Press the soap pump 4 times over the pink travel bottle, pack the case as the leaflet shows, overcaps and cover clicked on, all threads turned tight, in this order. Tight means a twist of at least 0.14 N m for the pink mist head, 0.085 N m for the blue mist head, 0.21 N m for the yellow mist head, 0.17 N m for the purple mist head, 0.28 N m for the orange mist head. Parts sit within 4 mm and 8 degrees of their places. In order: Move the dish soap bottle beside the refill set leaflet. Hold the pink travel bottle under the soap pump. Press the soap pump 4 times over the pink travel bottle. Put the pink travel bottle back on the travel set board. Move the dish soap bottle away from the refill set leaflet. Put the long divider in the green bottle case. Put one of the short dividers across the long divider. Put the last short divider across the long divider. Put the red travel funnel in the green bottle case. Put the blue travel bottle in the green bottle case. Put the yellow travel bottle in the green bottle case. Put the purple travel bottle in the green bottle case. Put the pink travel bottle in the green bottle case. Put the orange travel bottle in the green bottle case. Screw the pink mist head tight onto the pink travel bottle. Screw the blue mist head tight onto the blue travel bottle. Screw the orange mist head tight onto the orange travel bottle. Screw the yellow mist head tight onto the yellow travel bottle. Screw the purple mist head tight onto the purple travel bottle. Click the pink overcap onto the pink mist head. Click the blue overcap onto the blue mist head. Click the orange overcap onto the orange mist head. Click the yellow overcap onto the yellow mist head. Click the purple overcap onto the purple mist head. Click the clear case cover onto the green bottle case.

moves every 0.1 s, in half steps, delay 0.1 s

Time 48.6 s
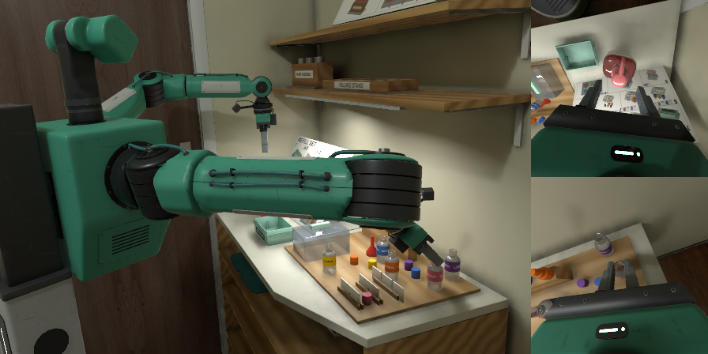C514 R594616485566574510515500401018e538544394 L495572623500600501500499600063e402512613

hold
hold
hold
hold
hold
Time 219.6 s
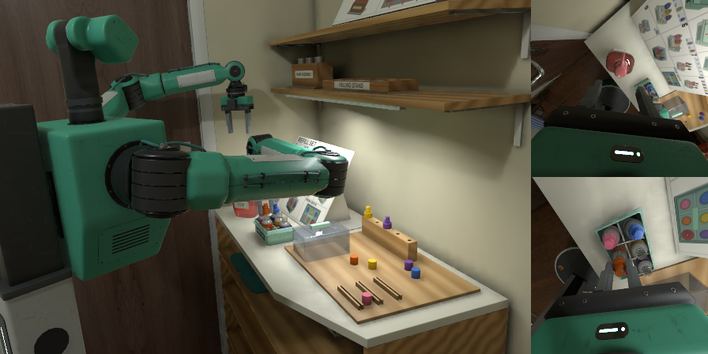C514 R492614582500600500599500512024e531563496 L472558640500600500590500457064e381514621

hold
hold
R501500494
R501502492
R501506494
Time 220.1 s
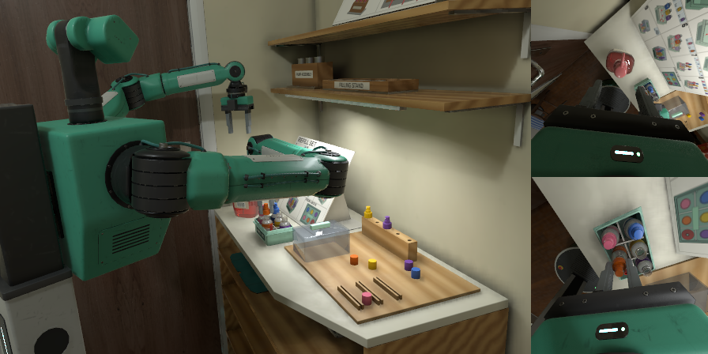C514 R492615581500600500599500512024e531563496 L472558640500600500590500457064e381514621

R501510496
R500514498
R498516498
R498510498
hold
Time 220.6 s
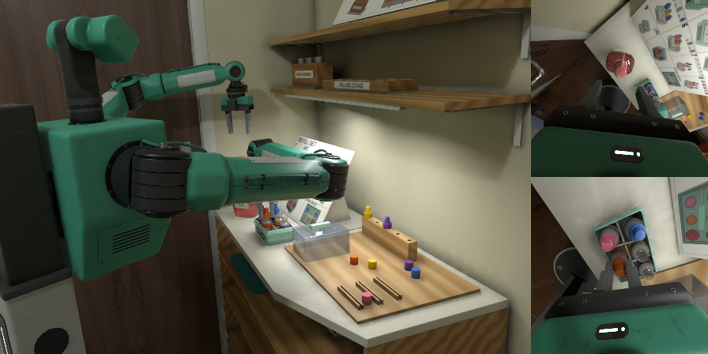C514 R492618581500600500599500512024e531565496 L472558640500600500590500457064e381514621

hold
R501508496500548500500
R501512496500596500500
R501512496500610500500
R501512496500612500500e491530503
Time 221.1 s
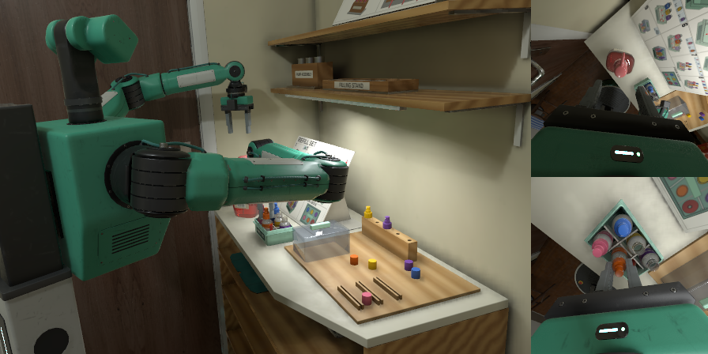C514 R492618581500600501591500457024e530567495 L472558640500600500590500457064e381514621

R503512496498614500500
R503512496498614500500
R501512496500614498500
R501512496500614498500
R503512494498614498500
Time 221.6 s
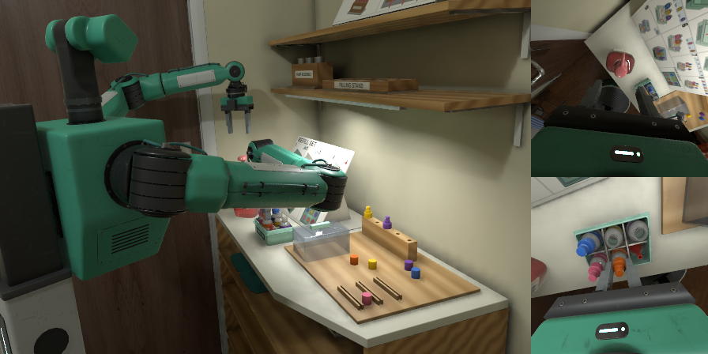C514 R492618582500600501505501400024e529572495 L472558640500600500590500457064e381514621

R503512494498614500500
R503512494498614500500e490532498
R501512494498614498500e488534500
R501512494498614498500e487532502
R501512494498614500500
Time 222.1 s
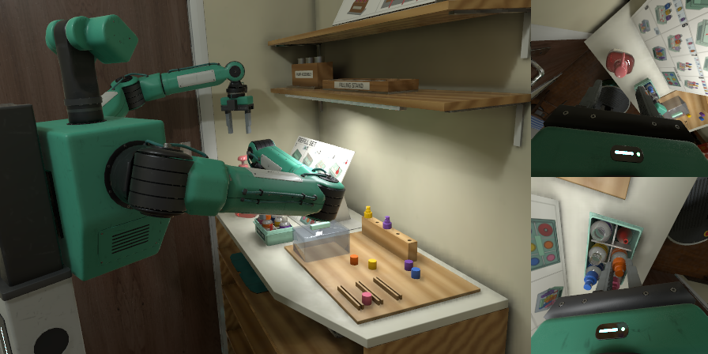C514 R492618582500600501415501448024e527578495 L472558640500600500590500457064e381514621

R501512494498614500500e496508499
R501514494498614500500e498502500
R499514494498614500500e496510499
R499512494498614500500e500502500
R499512494498614500500
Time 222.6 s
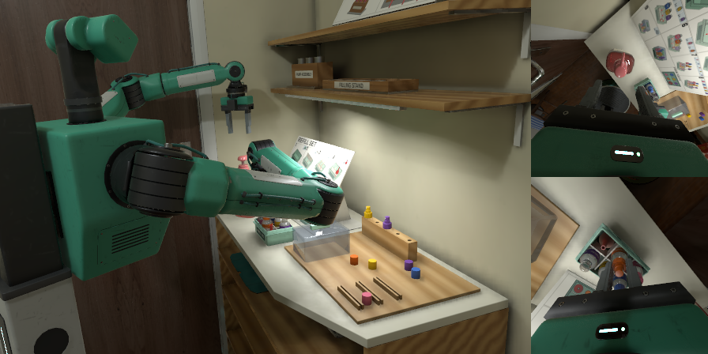C514 R493618582500600501413500550024e527579495 L472558640500600500590500457064e381514621

R499512494498614500500e494514501
R499512494498612500500e498504500
R499514496500612500500e498506500
R499514496500614500500e496508501
R499512496500614500500e498502502
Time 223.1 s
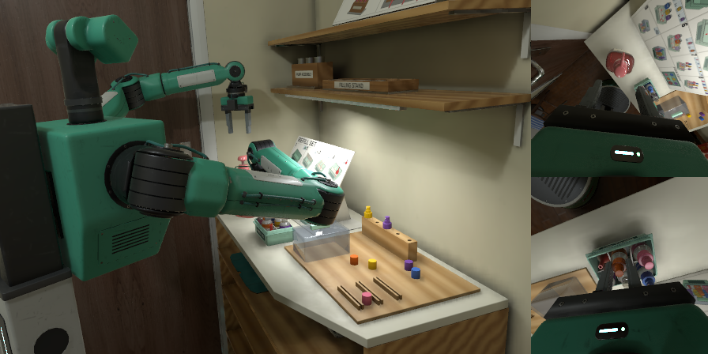C514 R493618581501600501503499600024e527579495 L472558640500600500590500457064e381514621

R499514496500614500500e496510501
R498512498500606500510
R498506498500566500508
R498498500500516502500
R498476500500460502500
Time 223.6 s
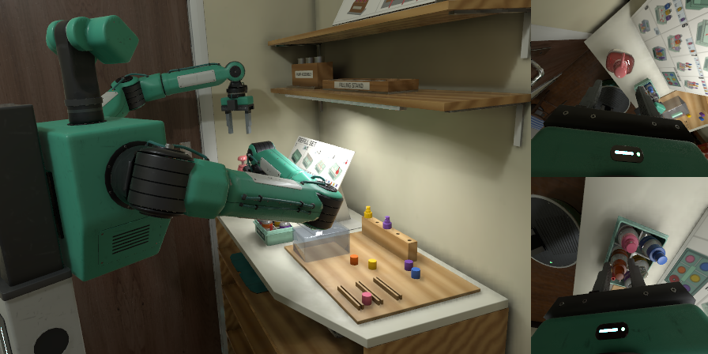C514 R493619582500600500567500575032e526581495 L472559640500600500590500457064e381514621

R498466498500418500500
R501476496500402500500
R501492496500398500500
R500500498500396502500
R500498498500396502500
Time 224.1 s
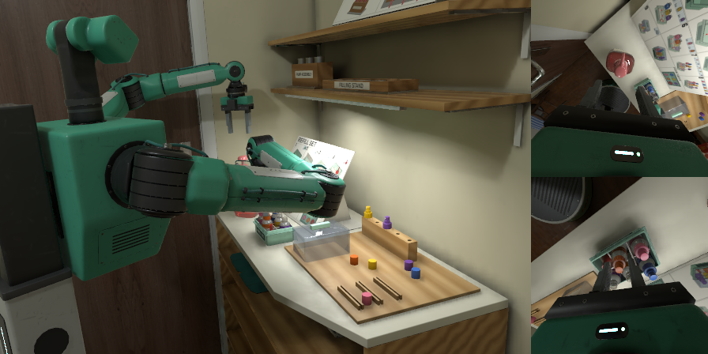C514 R492615582500600500483500599032e528574496 L472558640500600500590500457064e381514621

R500498498500398500500
R498498498500398500500
R499498496500398500500
R501498496500398502500
R500498498500398502500
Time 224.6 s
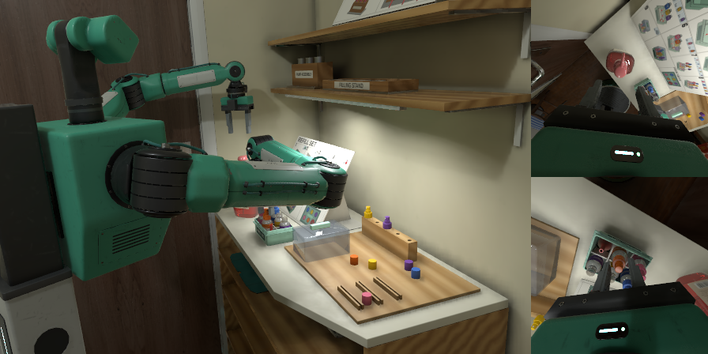C514 R492615581500600500409500541032e530568496 L472558640500600500590500457064e381514621

R500498498500398502500
R498498498500396502500
R500498498500396500500
R500498498500398500500
R499498496500398502500
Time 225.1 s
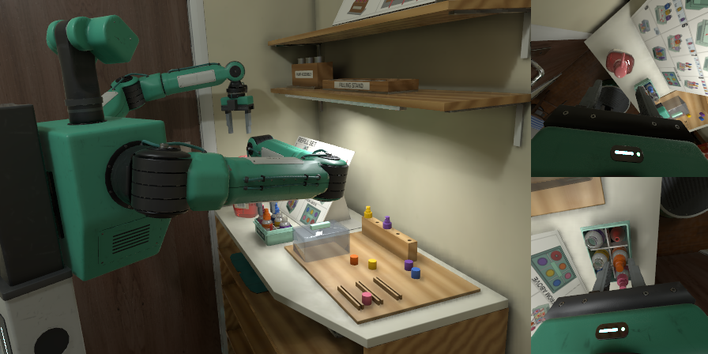C514 R492615582501600500415500447032e530564496 L472558640500600500590500457064e381514621

R498498498500398502500
R500498498500406502468
R500498498500440502500
hold
hold
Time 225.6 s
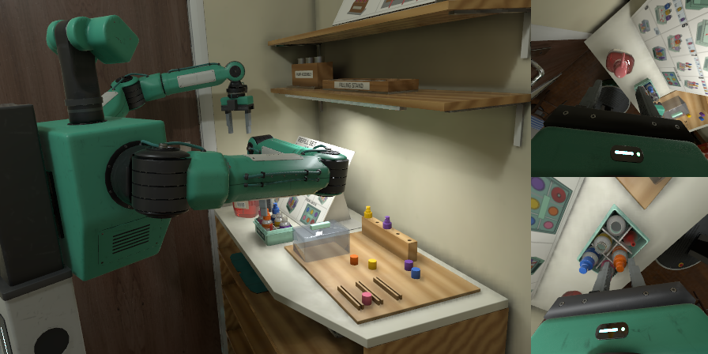C514 R492615582500600500466500406032e531562496 L472558640500600500590500457064e381514621

hold
hold
hold
hold
R501500496
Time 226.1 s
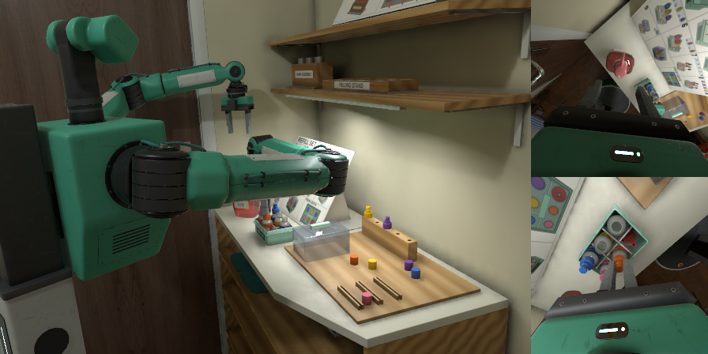C514 R492615582500600500466500406014e531562496 L472558640500600500590500457064e381514621

R501512494
R501524494
R501534492
R504542491
R503544492
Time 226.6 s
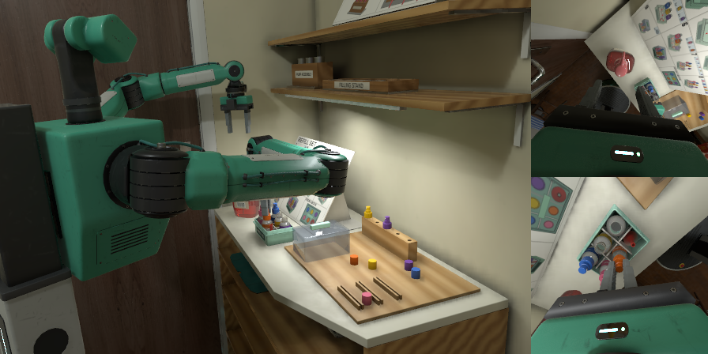C514 R492615581500600502466502406014e531563495 L471558639500600500590500457064e381514621

R503544492
hold
hold
R502552490
R502558490498506500500
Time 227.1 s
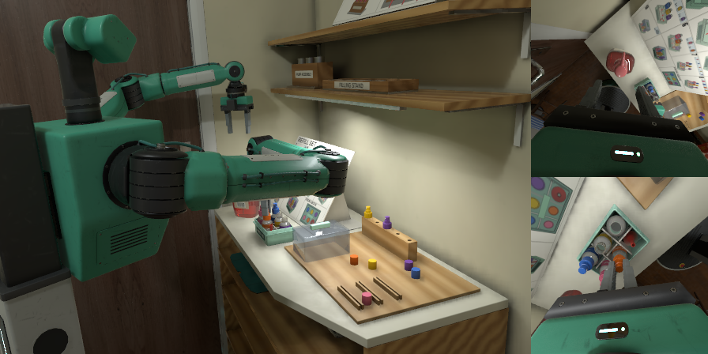C514 R492615581500600502466501406014e531563495 L472558639500600500590500457064e381514621

R502558490496544499500
R502558490496584501500
R502558490496600501500e493546495
R502558490496604501500e491550496
R502558490496604501500
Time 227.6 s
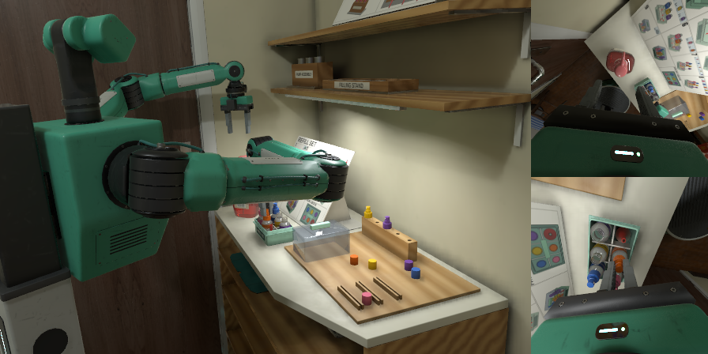C514 R492615581501600502413502451014e531567495 L472558639500600500590500457064e381514621

R502558490496604501500
R502558490496604501500
R502558490496606501500
R502558490496606501500
R500558490496604501500
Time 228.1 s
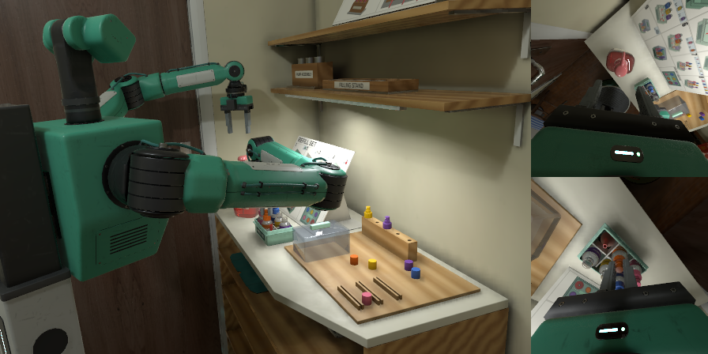C514 R492616581501600502411499546014e530571495 L472558639500600500590500457064e381514621

R499558492496604501500
R499558492496604501500
R499558492496604501500
R499558492498600502500
R501558492498578502500
